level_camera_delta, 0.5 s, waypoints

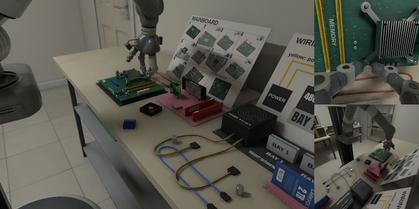R -54 375 999, -9 99 15, -50 -17 85, 12, tips 0 -19 175, 30 122 159, 0 17 177, -30 122 159. Camera 434, -1 47 88, 100 2 0

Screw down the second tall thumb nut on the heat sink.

R499499500500601500488t500506499i500485510m500491497r500485510
